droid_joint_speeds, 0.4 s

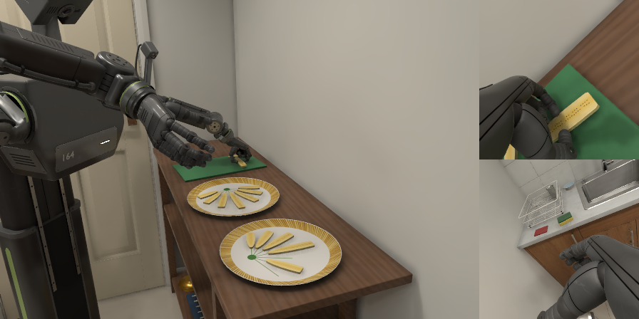R joints 141 40 -127 130 -126 69 10, 533 -125 1205, 73 53 -43, 47 -85 -25, 81, tips 13 -10 103, 18 89 104, 3 90 105, -11 90 102, -24 88 86. L joints 109 129 -129 89 64 -31 20, 197 692 836, 0 0 -100, -72 -70 0, 11, tips 14 -22 91, 15 -54 92, 5 -37 57, -8 -34 52, -17 -33 47. Torso joints 748. Base. Camera 851 -660 1379, -41 85 -33, 90 43 -3

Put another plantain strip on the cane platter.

[0.00, 0.00, 0.00, 0.00, 0.00, 0.00, 0.00, 0.00, 0.000, 0.000, 0.000, 0.000, 0.000, 0.000, 0.000, 0.000, 0.000, 0.000, 0.000, 0.000, 0.000, 0.000, 0.000, -0.04, 0.02, 0.10, 0.05, 0.02, -0.07, -0.01, 1.00, 0.000, 0.000, 0.000, 0.000, 0.000, 0.000, 0.000, 0.000, -0.003, 0.000, 0.000, -0.003, -0.001, -0.003, -0.005, 0.000, 0.000, 0.000, 0.000]
